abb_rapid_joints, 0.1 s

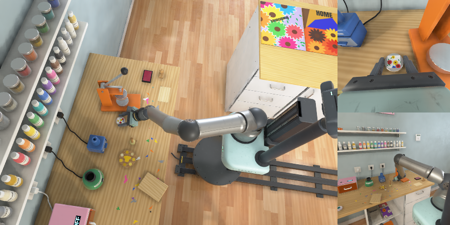R joints -28 70 -42 95 148 41 -121, 749 12 800, 78 11 -62, 14 -99 0, 54. Torso joints 540. Base. Camera 498 539 2221, -2 -40 -91, -99 -14 8
MoveAbsJ [-28.4,70.5,-41.8,94.9,147.8,40.9,-120.6], vmax, fine, tool0;
g_MoveTo 54.1;
Set_torso [540.1];
Set_base [0.0,0.0,0.0];

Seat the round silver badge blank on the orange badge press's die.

MoveAbsJ [-28.0,65.6,-43.2,98.5,143.2,41.8,-119.5], vmax, fine, tool0;
g_MoveTo 44.1;
